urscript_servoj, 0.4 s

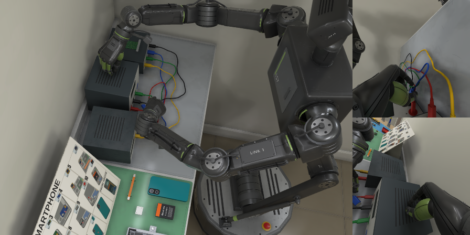R joints 67 30 -52 55 80 -64 -35, 658 -209 165, 4 4 -100, 68 73 6, 0, tips 15 37 124, 16 56 126, 6 43 74, -10 41 66, -21 39 59. L joints 63 8 -81 52 119 -56 -131, 520 -101 46, 37 -50 -79, 77 64 -4, 7, tips 15 -31 124, 15 -63 126, 6 -43 74, -10 -40 66, -22 -39 59. Torso joints 461. Base. Camera 562 750 1345, -10 -53 -84, -100 5 8
servoj([1.1696, 0.5247, -0.8998, 0.9577, 1.4015, -1.1175, -0.6049]) # right
rq_move(255) # right
set_thumb([0.015, 0.037, 0.124]) # right
set_index([0.016, 0.056, 0.126]) # right
set_middle([0.006, 0.043, 0.074]) # right
set_ring([-0.010, 0.041, 0.066]) # right
set_little([-0.021, 0.039, 0.059]) # right
servoj([1.0961, 0.1351, -1.4189, 0.9090, 2.0823, -0.9835, -2.2807]) # left
rq_move(236) # left
set_thumb([0.015, -0.031, 0.124]) # left
set_index([0.015, -0.063, 0.126]) # left
set_middle([0.006, -0.043, 0.074]) # left
set_ring([-0.010, -0.040, 0.066]) # left
set_little([-0.022, -0.039, 0.059]) # left
set_torso([0.461])
set_base([0.000, 0.000, 0.0000])

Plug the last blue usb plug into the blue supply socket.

servoj([1.1456, 0.5148, -0.9025, 0.9372, 1.4030, -1.0952, -0.6275]) # right
set_thumb([0.015, 0.038, 0.124]) # right
set_middle([0.006, 0.044, 0.074]) # right
servoj([1.0960, 0.1307, -1.4178, 0.8985, 2.0832, -0.9870, -2.2848]) # left
rq_move(255) # left
set_thumb([0.015, -0.035, 0.124]) # left
set_index([0.016, -0.058, 0.126]) # left
set_base([0.000, 0.000, -0.0002])
